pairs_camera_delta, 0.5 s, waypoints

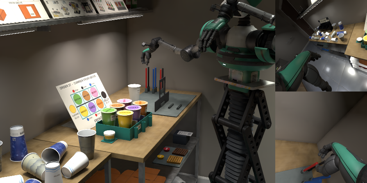R 61 -223 2736, -7 94 34, -51 -33 80, 29, tips 15 25 124, 24 69 125, 6 69 125, -10 40 66, -21 39 59. L 324 -194 1564, 1 96 26, 84 -15 52, 96, tips 15 12 123, 21 -106 124, 4 -106 125, -13 -107 122, -28 -104 102. Base. Camera 754, -1 -97 -26

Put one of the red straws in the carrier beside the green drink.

R: position x=+4 y=+17 z=+15 rotation rx=+0.8 ry=+0.5 rz=-0.1 grip=+1 thumb thumb_x=+0 thumb_y=+0 thumb_z=+0 index index_x=+0 index_y=+0 index_z=+0 middle middle_x=+0 middle_y=+0 middle_z=+0 ring ring_x=+0 ring_y=+0 ring_z=-1 little little_x=+0 little_y=+0 little_z=-1 | L: position x=+0 y=+0 z=+0 rotation rx=+0.0 ry=+0.0 rz=-0.1 | base forward=+0 left=+0 turn_left=+0.0
